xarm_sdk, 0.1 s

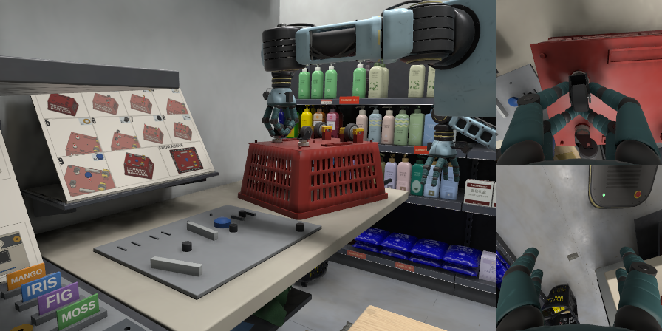R 334 -302 46, 0 0 -100, 0 100 0, 112, tips 19 -66 131, 19 66 131, -19 66 131, -19 -66 131. L 550 210 215, 0 0 -100, -1 -100 0, 21, tips 18 19 130, 19 -19 130, -19 -6 126, -19 6 126. Base. Camera -363 887 303, 84 -51 -17, -52 -85 0
right.set_servo_cartesian([333.7, -301.6, 46.4, 180.0, -0.1, 180.0])
right.set_gripper_position(850)
right.move_thumb(18.6, -65.8, 131.2)
right.move_index(18.6, 65.7, 131.2)
right.move_middle(-18.6, 65.7, 131.2)
right.move_ring(-18.6, -65.7, 131.2)
left.set_servo_cartesian([549.6, 210.1, 214.7, 179.9, 0.0, -0.5])
left.set_gripper_position(161)
left.move_thumb(18.1, 18.8, 129.9)
left.move_index(18.6, -18.6, 130.3)
left.move_middle(-18.6, -5.8, 126.2)
left.move_ring(-18.6, 6.2, 126.2)
base.move(0.0, 0.0, 0.0)

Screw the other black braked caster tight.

right.set_servo_cartesian([333.8, -301.7, 46.4, 179.9, -0.1, 180.0])
left.set_servo_cartesian([550.7, 204.3, 215.1, 179.9, 0.0, 17.0])
left.set_gripper_position(217)
left.move_thumb(18.1, 23.8, 129.9)
left.move_index(18.6, -23.6, 130.3)
left.move_middle(-18.6, -10.8, 126.2)
left.move_ring(-18.6, 11.2, 126.2)
base.move(0.1, 0.1, 0.0)
